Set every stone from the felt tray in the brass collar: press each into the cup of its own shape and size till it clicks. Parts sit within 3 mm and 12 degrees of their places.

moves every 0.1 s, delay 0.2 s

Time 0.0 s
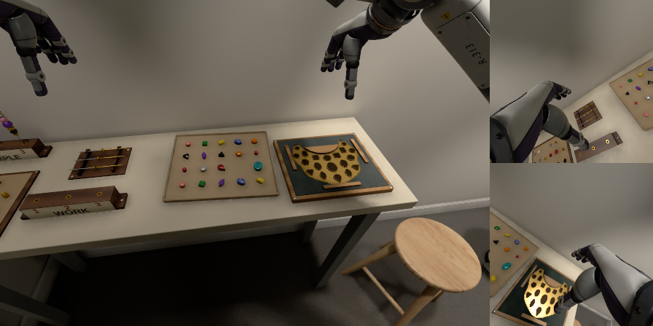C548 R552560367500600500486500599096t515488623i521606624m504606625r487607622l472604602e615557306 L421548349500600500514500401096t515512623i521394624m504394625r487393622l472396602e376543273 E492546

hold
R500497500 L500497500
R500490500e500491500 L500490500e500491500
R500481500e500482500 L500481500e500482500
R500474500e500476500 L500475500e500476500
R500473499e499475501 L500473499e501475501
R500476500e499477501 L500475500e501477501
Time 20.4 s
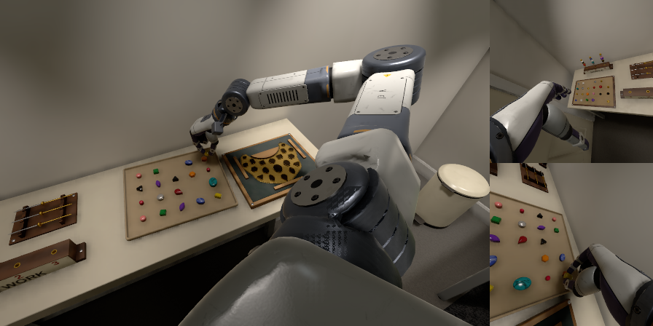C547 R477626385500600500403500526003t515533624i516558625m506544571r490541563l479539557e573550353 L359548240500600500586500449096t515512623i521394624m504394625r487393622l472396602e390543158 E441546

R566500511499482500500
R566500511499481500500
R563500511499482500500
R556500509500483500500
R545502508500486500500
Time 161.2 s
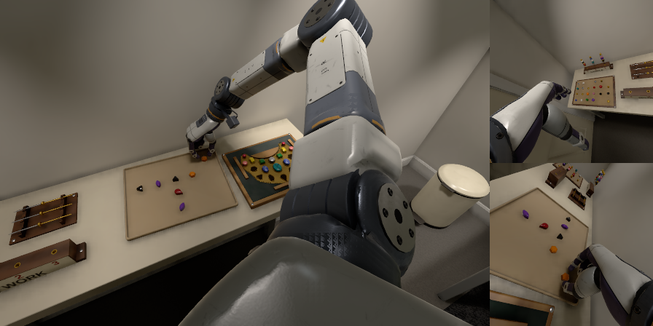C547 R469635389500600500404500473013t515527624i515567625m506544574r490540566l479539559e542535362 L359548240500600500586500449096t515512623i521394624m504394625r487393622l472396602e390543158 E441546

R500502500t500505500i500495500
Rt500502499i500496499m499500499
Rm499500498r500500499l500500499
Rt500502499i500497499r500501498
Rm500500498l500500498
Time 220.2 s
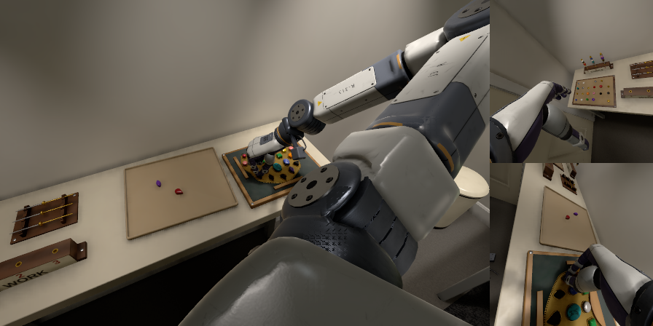C547 R514631368500600501401499514000t514540624i517551625m507544568r490541561l478541555e587527336 L359548240500600500586500449096t515512623i521394624m504394625r487393622l472396602e390544159 E441546

R479486499500495500500t500483500i498518500m500500506r499500504l500500502
R465488497500492500500i498518500l500500502
R453493497500489500500t500490500i499511500r500500502l500500502
R441498497500486500500r500500502e470517533
R434500497500484500500l500500501e470531535
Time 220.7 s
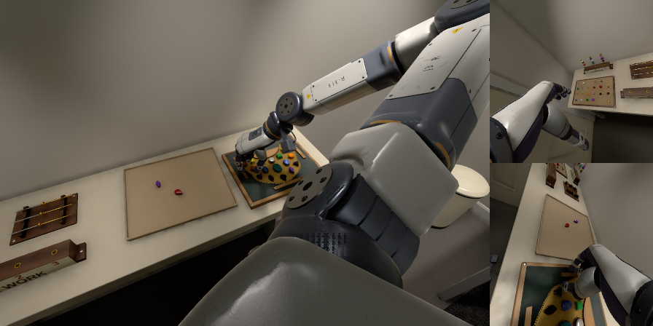C547 R504627366500600500400500505015t515526624i515568625m507544574r490541564l478540557e584525338 L359548240500600500586500449096t515512623i521394624m504394625r487393622l472396602e390544158 E441546

R431500496500483501500r500499501
R431499496500483501500
R433499497500484501500l501499501
R436499499501485501500e462606513
R440502499501486501500e447586508
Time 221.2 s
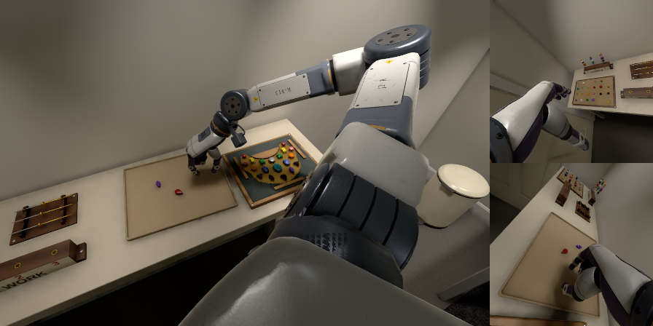C547 R472627364500600499403500477018t515523624i515570625m507544574r490540566l478540559e570545354 L359548240500600500586500449096t515512623i521394624m504394625r487393622l472396602e390544158 E441546

R444506496501487500500
R453509495501489500500
R463509496501491500500
R475508498500493500500
R484507498500495500500
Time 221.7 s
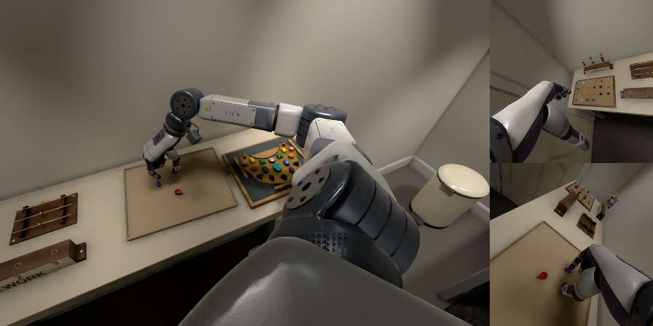C547 R445629363500600500410500456018t515523624i515570625m507544574r490540566l479539559e547584358 L359548240500600500586500449096t515512623i521394624m504394625r487393622l472396602e390543158 E441546

R491505500
R495504500
R498503500
hold
hold
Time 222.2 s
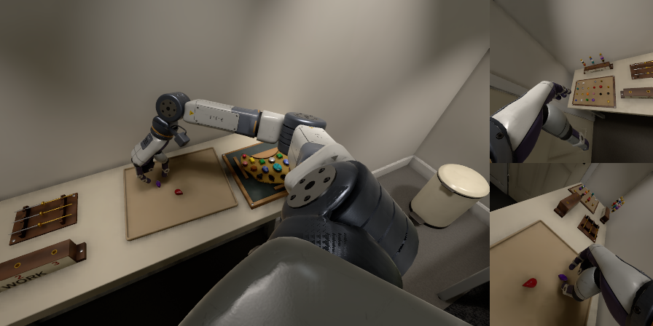C547 R438632363500600500413500451018t515523624i515570625m507544574r490540566l479539559e536589358 L359548240500600500586500449096t515512623i521394624m504394625r487393622l472396602e390544158 E441546

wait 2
R500507500t500509500i501491500
R500514499t500502500i500498500
R500515499t500502500i500497500m500500498r500501498l500500499
R500511500t500504500i500495500m499500500r500501500l500500501
Rt500504500i500495500l500500501
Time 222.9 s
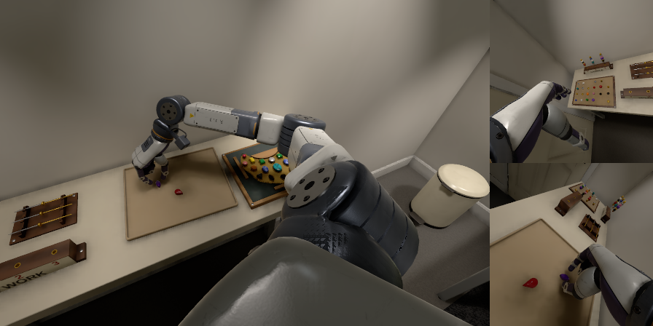C547 R438634362500600500413500451011t515528624i515565626m507544574r490540566l479539559e536590357 L359548240500600500586500449096t515512623i521394624m504394625r487393622l472396602e390544158 E441546

Rt500504500i500494500m500500501r500500501l500500501
Rt500504500
Rt500502499i500497499r500500499l500500499
Rt500502499i500497499m500500498r500500498l500500498
hold
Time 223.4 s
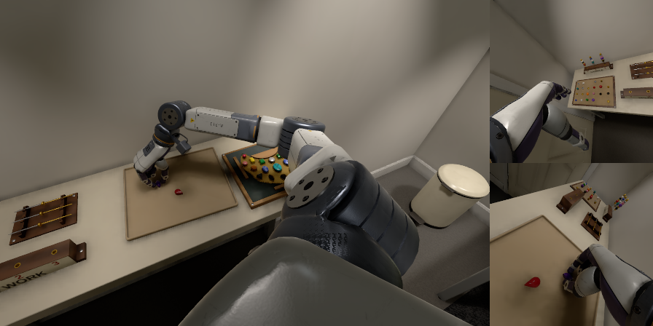C547 R438637362500600500413500451005t515532624i516560626m506544574r490541566l479539560e536591357 L359548240500600500586500449096t515512623i521394624m504394625r487393622l472396602e390544158 E441546

Rt500502500i500498500m500500498r500500498
Rl501500499
Rm500500499
Rt500503500
R500498500i500498499
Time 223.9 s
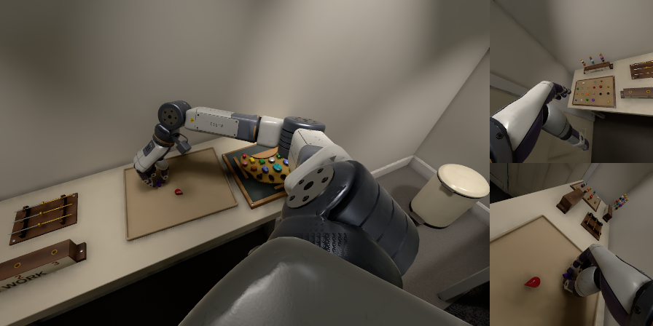C547 R438637362500600500413500451004t515532624i516558626m506544572r490540564l479539558e536591357 L359548240500600500586500449096t515512623i521394624m504394625r487393622l472396602e390544158 E441546

R500494500
R500487500
R500483500
R499487500
hold
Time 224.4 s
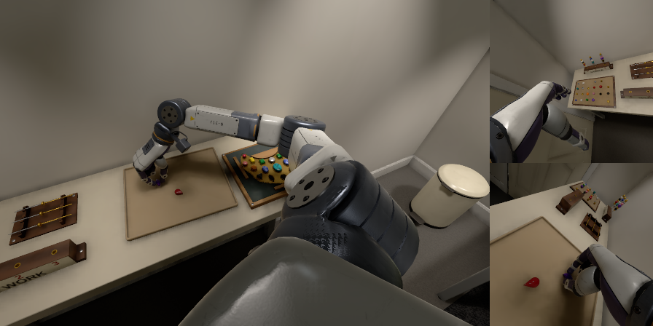C547 R438635362500600500413500451003t515533625i516558625m506544571r490540563l479539557e536590357 L359548240500600500586500449096t515512623i521394624m504394625r487393622l472396602e390544158 E441546

hold
hold
hold
R510494500
R520488500
R535485502500501500500
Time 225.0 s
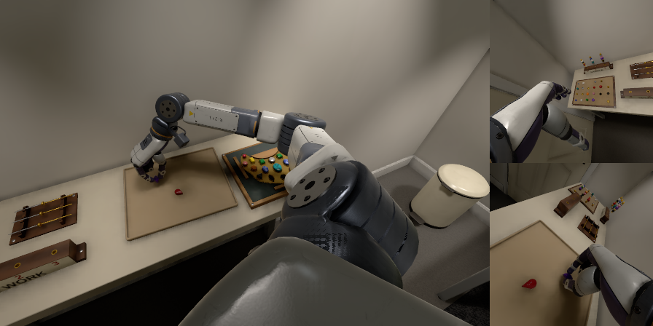C547 R438632362500600500413500451003t515533625i516558625m506544571r490540563l479539557e536589358 L359548240500600500586500449096t515512623i521394624m504394625r487393622l472396602e390544158 E441546

R545488502
R555493502500502500500
R561497502
R565499502499501500500
R565500501
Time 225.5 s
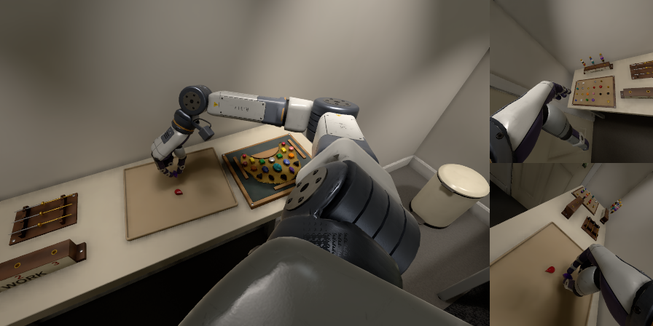C547 R456626363500600500412500453003t515533625i516558625m506544571r490540563l479539557e555577358 L359548240500600500586500449096t515512623i521394624m504394625r487393622l472396602e390544158 E441546

R564500502500501500500e520404484
R565500504500502499500e517428478
R565499504499503500500e521452474
R564500503499502500500e522467474
R559500502
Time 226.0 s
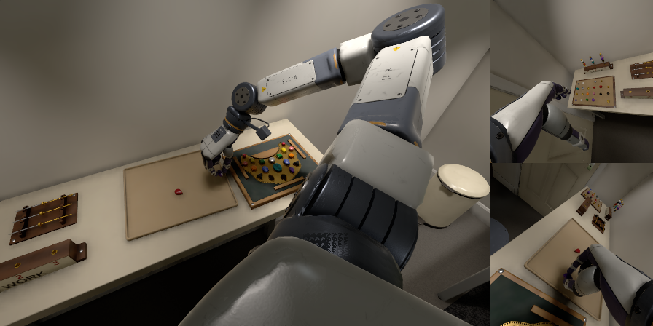C547 R489626364500600501411500454003t515533625i516558625m506544571r490540563l479539557e572535351 L359548240500600500586500449096t515512623i521394624m504394625r487393622l472396602e390544158 E441546

R552501501500501500500
R540502501
R531505501500501499500
R522506501
R515506501
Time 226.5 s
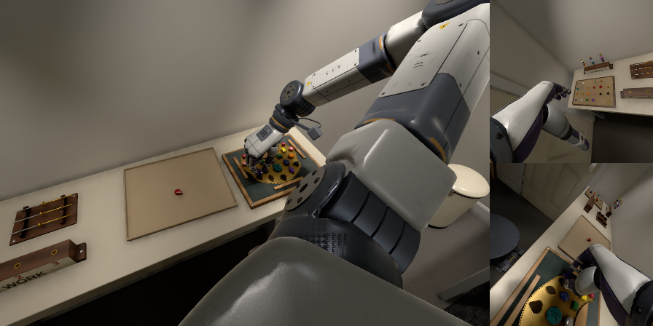C547 R516626365499600500410499457003t515533625i516558625m506544571r490540563l479539557e581523340 L359548240500600500586500449096t515512623i521394624m504394625r487393622l472396602e390544158 E441546

R509505501
R504504500
R501502500
hold
hold
